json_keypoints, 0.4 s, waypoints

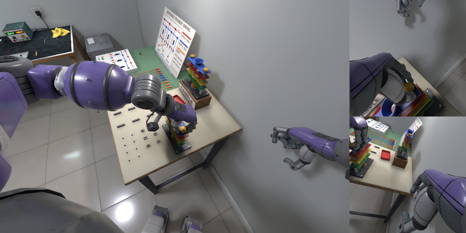R 327 -247 202, -7 16 -98, 91 42 0, 30, tips 16 16 107, 16 78 108, 6 44 74, -10 40 66. L 344 57 167, 0 2 -100, -45 89 2, 19, tips 15 -29 124, 24 -62 125, 6 -62 125, -10 -40 66. Base. Camera 94 20 604, 56 16 -82, 27 -96 0
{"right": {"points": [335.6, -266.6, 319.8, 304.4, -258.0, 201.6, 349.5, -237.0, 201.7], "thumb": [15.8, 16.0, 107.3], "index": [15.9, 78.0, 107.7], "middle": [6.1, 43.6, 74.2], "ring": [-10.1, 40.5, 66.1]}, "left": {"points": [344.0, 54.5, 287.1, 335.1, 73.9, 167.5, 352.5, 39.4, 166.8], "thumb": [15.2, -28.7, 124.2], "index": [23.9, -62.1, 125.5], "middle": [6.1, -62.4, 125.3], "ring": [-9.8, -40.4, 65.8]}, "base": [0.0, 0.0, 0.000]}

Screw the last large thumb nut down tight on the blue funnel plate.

{"right": {"points": [335.7, -266.6, 320.4, 304.5, -258.1, 202.2, 349.9, -236.9, 202.4], "thumb": [15.2, 15.8, 106.9], "index": [15.7, 78.1, 107.7], "middle": [6.1, 43.7, 74.2], "ring": [-10.1, 40.5, 66.2]}, "left": {"points": [345.1, 55.5, 288.2, 347.3, 67.7, 168.3, 342.6, 46.7, 168.0], "thumb": [16.1, -42.7, 120.2], "index": [23.0, -55.2, 123.0], "middle": [6.1, -54.8, 122.2], "ring": [-9.8, -40.4, 61.4]}, "base": [-0.1, 0.1, 0.000]}
